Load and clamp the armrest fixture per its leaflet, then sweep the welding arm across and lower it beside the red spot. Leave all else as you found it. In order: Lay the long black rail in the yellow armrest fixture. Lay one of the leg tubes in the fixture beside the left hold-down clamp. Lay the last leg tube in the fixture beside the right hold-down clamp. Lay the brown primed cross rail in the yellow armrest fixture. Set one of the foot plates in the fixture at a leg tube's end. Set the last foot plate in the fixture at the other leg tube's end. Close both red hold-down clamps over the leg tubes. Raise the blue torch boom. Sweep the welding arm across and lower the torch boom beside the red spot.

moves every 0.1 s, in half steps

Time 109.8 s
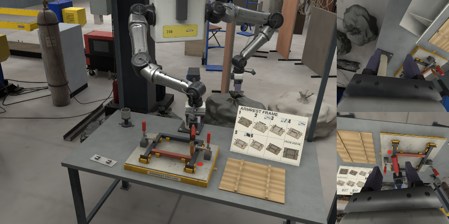C528 R531691582501600509400500506057e466630626 L612704722503600500491500400056e662599747

hold
hold
hold
hold
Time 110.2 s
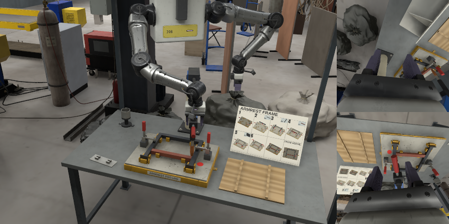C528 R531691582501600509400500506057e466630626 L612704722503600500491500400056e662599747

hold
hold
hold
hold
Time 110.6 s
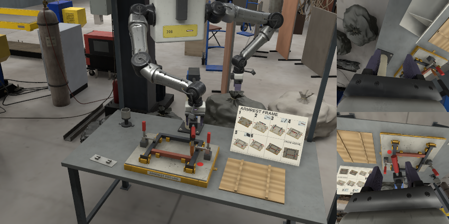C528 R531691582501600509400500506057e466630626 L612704722503600500491500400056e662599747

done
